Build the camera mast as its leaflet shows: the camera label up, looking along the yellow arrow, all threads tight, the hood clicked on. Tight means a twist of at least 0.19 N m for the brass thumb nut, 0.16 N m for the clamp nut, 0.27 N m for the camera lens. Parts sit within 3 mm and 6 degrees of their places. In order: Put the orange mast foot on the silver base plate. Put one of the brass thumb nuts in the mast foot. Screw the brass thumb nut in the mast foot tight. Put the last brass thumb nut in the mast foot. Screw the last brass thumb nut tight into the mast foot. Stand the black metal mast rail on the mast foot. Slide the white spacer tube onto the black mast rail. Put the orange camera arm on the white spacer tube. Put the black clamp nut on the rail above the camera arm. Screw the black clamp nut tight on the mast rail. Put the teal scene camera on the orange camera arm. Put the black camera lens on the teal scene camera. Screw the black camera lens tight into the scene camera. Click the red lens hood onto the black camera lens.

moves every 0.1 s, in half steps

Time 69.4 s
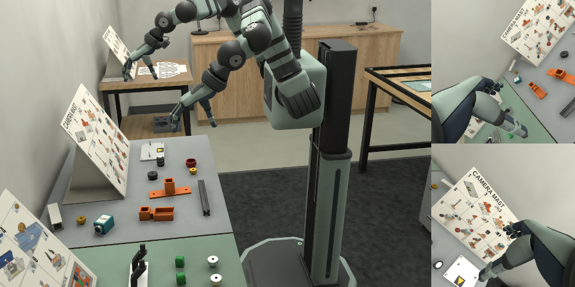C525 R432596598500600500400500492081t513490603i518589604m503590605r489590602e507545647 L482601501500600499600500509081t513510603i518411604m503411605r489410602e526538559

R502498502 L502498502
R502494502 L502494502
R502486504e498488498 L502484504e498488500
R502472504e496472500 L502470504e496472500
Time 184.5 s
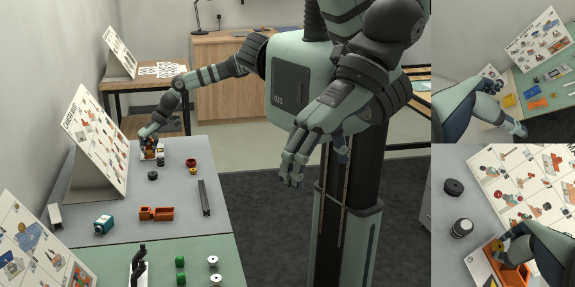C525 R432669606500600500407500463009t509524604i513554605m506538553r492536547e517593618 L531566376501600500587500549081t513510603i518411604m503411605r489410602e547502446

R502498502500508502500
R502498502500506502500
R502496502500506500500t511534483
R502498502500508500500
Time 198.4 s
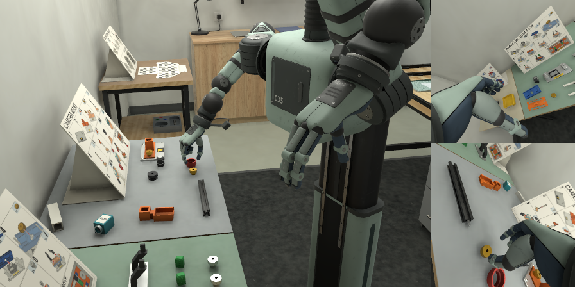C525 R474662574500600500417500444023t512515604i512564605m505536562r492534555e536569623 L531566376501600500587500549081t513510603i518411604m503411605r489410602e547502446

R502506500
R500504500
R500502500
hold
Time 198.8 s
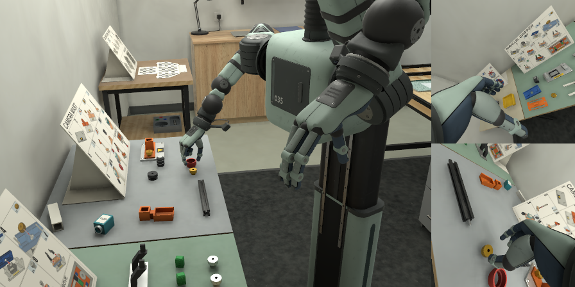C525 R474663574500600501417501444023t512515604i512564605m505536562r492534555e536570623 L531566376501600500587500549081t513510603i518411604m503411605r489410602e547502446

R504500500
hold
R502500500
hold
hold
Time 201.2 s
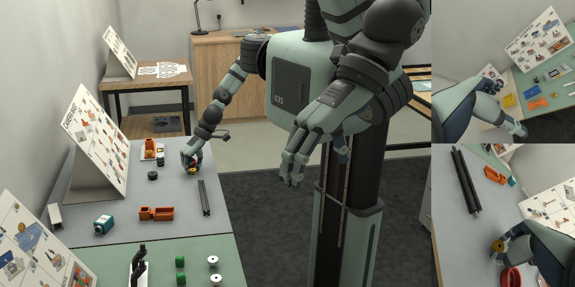C525 R474673575500600500417499444013t512521604i512556606m505536562r492534555e532576623 L531566376501600500587500549081t513510603i518411604m503411605r489410602e547502446

Rt501506499i501493498m500500499r500500499
Rt501511497i502488496m500500497r500500497
Rt501512497
Rt501513497i502488497m500500497
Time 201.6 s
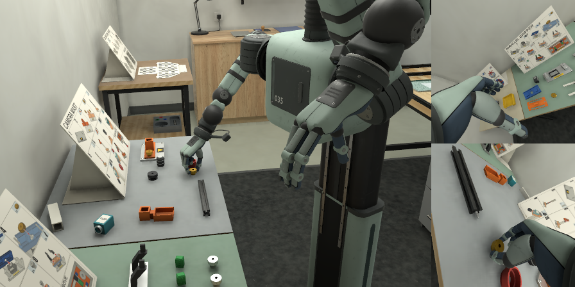C525 R474673575500600500417500444011t513522604i513554605m505536560r492534553e532576623 L531566376501600500587500549081t513510603i518411604m503411605r489410602e547502446

R502498500m500500497r500500498
Rr500500498
Ri501488496m500500497r500500498
hold
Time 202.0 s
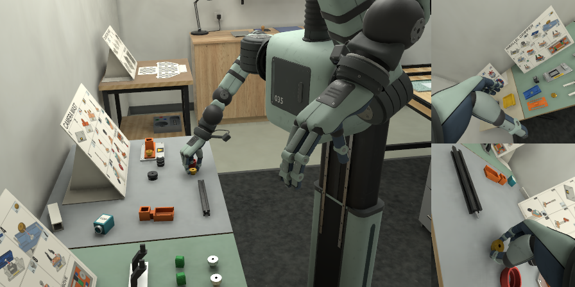C525 R474673575500600500417500444011t512522604i513554605m505537556r492534550e532576623 L531566376501600500587500549081t513510603i518411604m503411605r489410602e547502446

R500482502m500500497r500500498
R497452508t501508498i501492498e520472500
R481436528500506500500t501505499i501496499m500501498r500501498
R458436557500514500500m500501500
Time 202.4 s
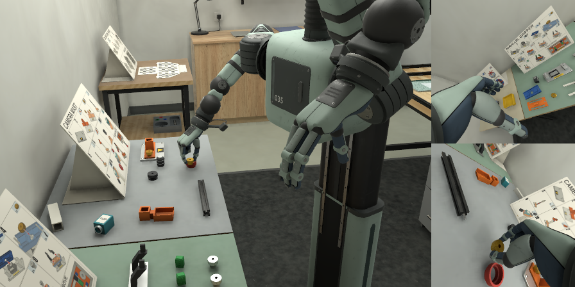C525 R470663579499600500415499447012t513522604i513555605m505537554r492534548e536570623 L531566376501600500587500549081t513510603i518411604m503411605r489410602e547502446

R439452582500520500500i501495499r500502500
R429470595500522500500m500500501
R423482600500524500500
R423484600500524500500i500493498m500500501r500500501
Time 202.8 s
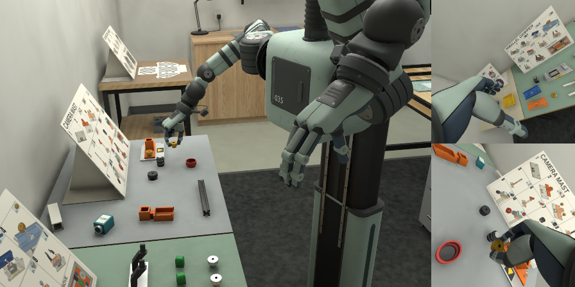C525 R454657600500600500408500462012t513522604i513555605m505537554r492536549e532566623 L531566376501600500587500549081t513510603i518411604m503411605r489410602e547502446

R425484597500524500500t501507499i501492498e462510504
R425482599500524500500t500509498i501491497m500500499r500500499e454512503
R425484599500524500500t501510497i502490497e443510499
R425488597502524500500t501511497i502489497e435514496
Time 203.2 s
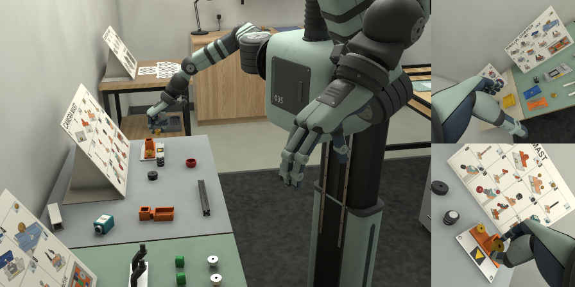C525 R437654622500600499402500479012t512522604i513554605m505537554r492536548e522568623 L531566376501600500587500549081t513510603i518411604m503411605r489410602e547502446

R437502582502520500500t501513497i502488497m500501499r500500499e439518491
R458520555502512502500e445516492
R481528528502506502500t501512497
R495522511
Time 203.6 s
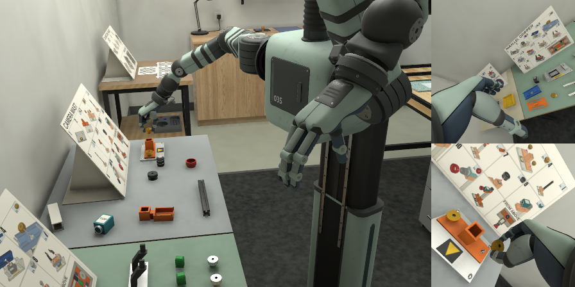C525 R429658633500600500401500487011t512522604i513554605m505538553r492536547e510571622 L531566376501600500587499549081t513510603i518411604m503411605r489410602e547502446

R502514502t501510498i501490497
R504510500t501506499i500494498
R504508498t501504499i500495498m500499501
R502506498t501505499r500500501
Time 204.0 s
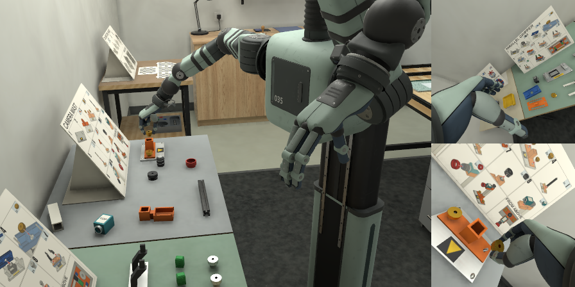C525 R429661633500600500401500487012t512521604i513555605m505538553r492536547e509573621 L531566376501600500587500549081t513510603i518411604m503411605r489410602e547502446

R502504498i501495499m500499502
hold
hold
R504498500
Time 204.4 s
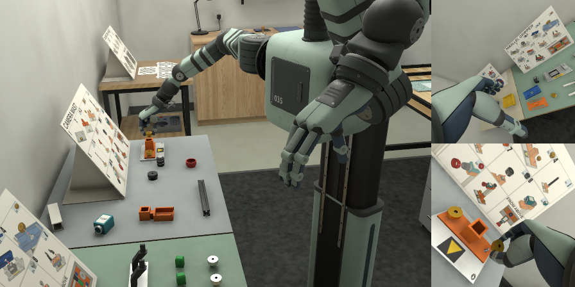C525 R429661632500600500401500487012t512521604i513555605m505537555r492536548e508573621 L531566376501600500587500549081t513510603i518411604m503411605r489410602e547502446

hold
R502500500
hold
hold
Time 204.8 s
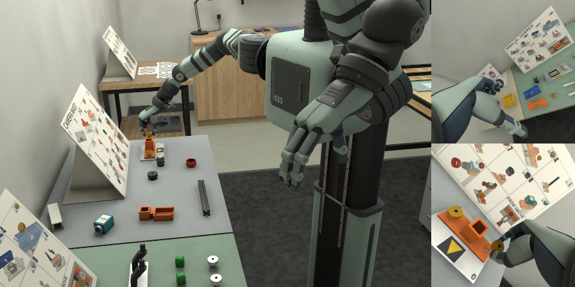C525 R429662632500600500401500487012t512521604i513555605m505537555r492536548e508573621 L531566376501600500587500549081t513510603i518411604m503411605r489410602e547502446

hold
R504498500500502500500
R504502500
R504506498500502500500
R502506498
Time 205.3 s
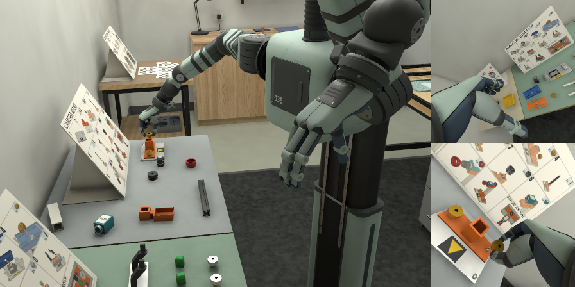C525 R429663632500600500401500488012t512521604i513555605m505537555r492536548e508573621 L531566376501600500587500549081t513510603i518411604m503411605r489410602e547502446

hold
R502502500
hold
R502502498
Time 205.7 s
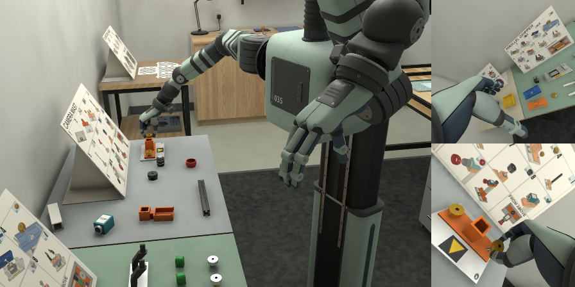C525 R429664632500600500401500488012t512521604i513555605m505537555r492536548e507574621 L531566376501600500587500549081t513510603i518411604m503411605r489410602e547502446

R502502498
R502502500
R504502500
R504504498
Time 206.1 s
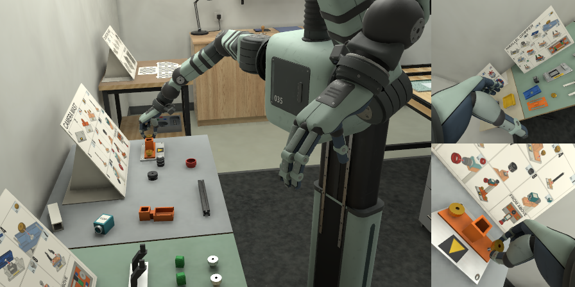C525 R429665632500600500401500488012t512521604i513555605m505537555r492536548e507574620 L531566376501600500587500549081t513510603i518411604m503411605r489410602e547502446

R502508498
R502510500
R502508500
R502508500
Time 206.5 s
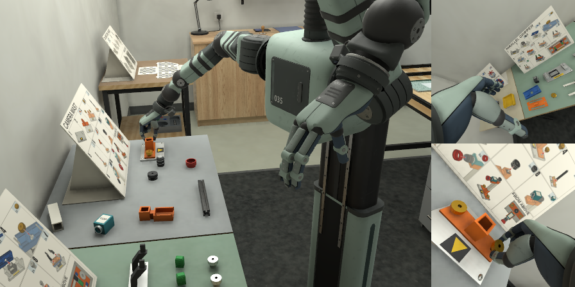C525 R429667632500600500401500488012t512521604i513555605m505537555r492536548e505575620 L531566376501600500587500549081t513510603i518411604m503411605r489410602e547502446

R504510500
R502508500
R502498500
Rt501507498i501494498
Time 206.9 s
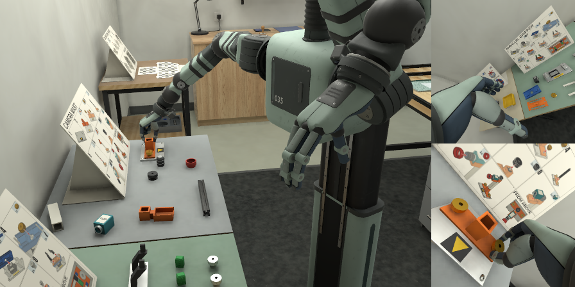C525 R429668632500600500401500488012t513521604i513555605m505537555r492536548e504575620 L531566376501600500587500549081t513510603i518411604m503411605r489410602e547502446

hold
Rt501508498i501493498
Rm500500499
hold
Rt501515496i502486496m500500501
Rt501505498i501495498r500500501
Rt500495500i500505500m500500503r500500502
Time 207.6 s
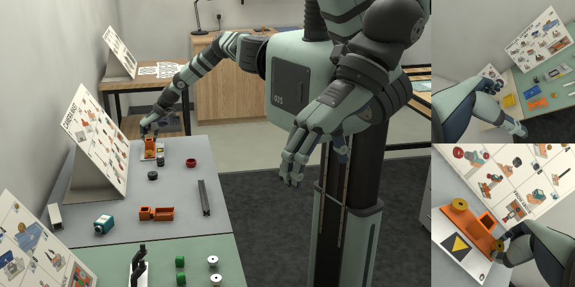C525 R429669632500600500401500488011t513522604i513554605m505537555r492536548e504575620 L531566376501600500587500549081t513510603i518411604m503411605r489410602e547502446

Rt498495500i502505500
Rt493497500i507503500m500500502r500499502
Rt488502500i512498500m500500502r500499502
Rt486506500i513494500m500500502
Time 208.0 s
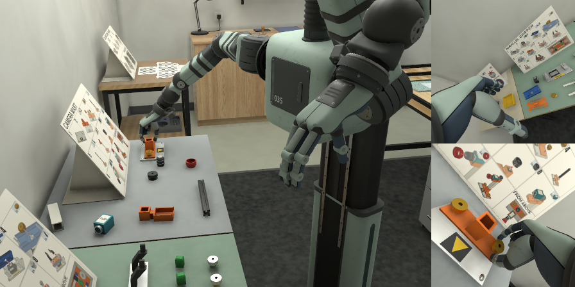C525 R429669632500600500401500488017t507518604i520558605m505537558r492535551e504575620 L531566376501600500587500549081t513510603i518411604m503411605r489410602e547502446

Rt490508500i508493500
Rt499510500i501491499m500500501r500500501
Rt507513499i494487497m500500501
Rt511514499i492486496r500500501
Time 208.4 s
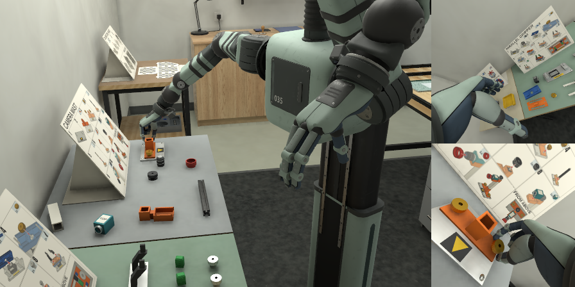C525 R429669632500600500401500488003t500528604i526549604m505537559r492535552e504575620 L531566376501600500587500549081t513510603i518411604m503411605r489410602e547502446

Rt511507500i493490497m500500501
Rt511507499r500500501
Rt512507498i494491495
Rt512509497i494490495
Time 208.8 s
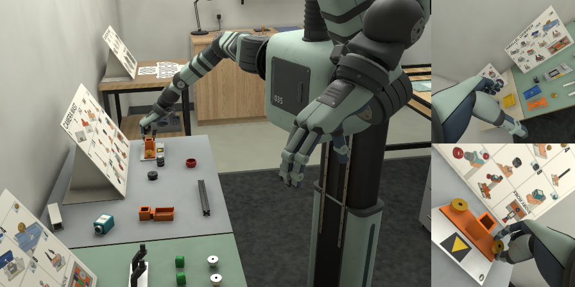C525 R429668632500600500401500488005t503526605i524550605m505537560r492535553e504575620 L531566376501600500587500549081t513510603i518411604m503411605r489410602e547502446

Rt512510497i494490495
Rt512511496i494489495
Rt511512496i494489495m500500501
Rt510513495
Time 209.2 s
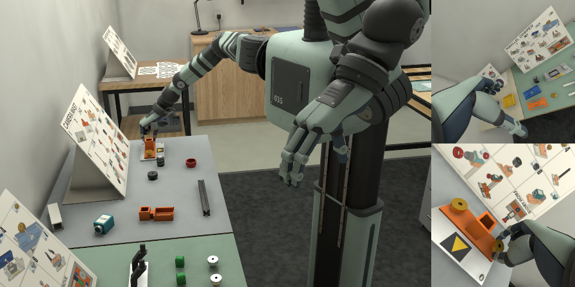C525 R429669633500600500401500488010t509523604i518553605m505537560r492535553e504575620 L531566376501600500587500549081t513510603i518411604m503411605r489410602e547502446

Rt509514496
Rt503498500i497502500
Rt502495500i498505500
Rt500495500i499505500
